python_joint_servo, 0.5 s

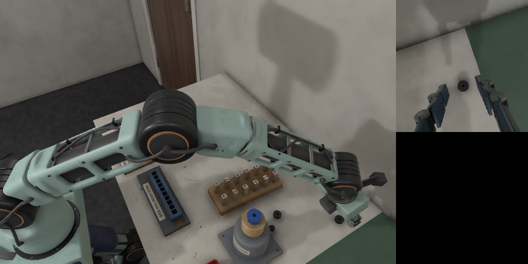R joints 20 60 -2 62 19 38 -36, 746 -221 66, 41 3 -91, 4 -100 -2, 51. Torso joints 312. Base. Camera 275 -428 779, 23 66 -71, 92 -39 -6
arm.servo_j([0.351, 1.049, -0.028, 1.076, 0.329, 0.657, -0.625])
arm.gripper.move(0.051)
torso.move(0.312)
base.move(0.000, 0.000, 0.000)

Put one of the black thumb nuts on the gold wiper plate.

arm.servo_j([0.386, 1.140, 0.023, 0.998, 0.323, 0.659, -0.722])
arm.gripper.move(0.035)
